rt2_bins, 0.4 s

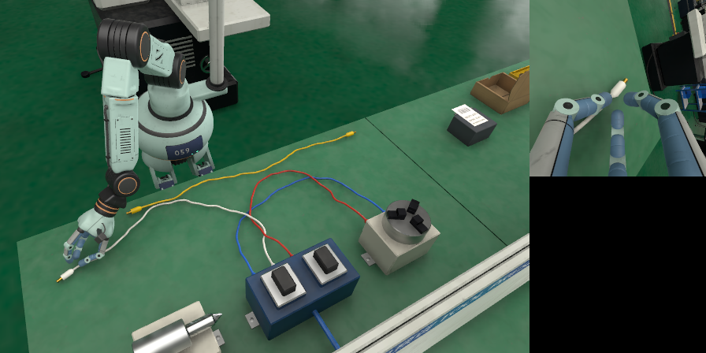R 418 -435 41, 28 -72 -63, -71 -60 38, 19, tips 0 -17 146, 15 9 147, -16 9 146. Base. Camera 1093 -252 951, -58 34 -74, 48 88 3

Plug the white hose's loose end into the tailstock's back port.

0 132 115 115 124 126 128 221 128 128 128 128 128 128 128 128 128 128 128 128
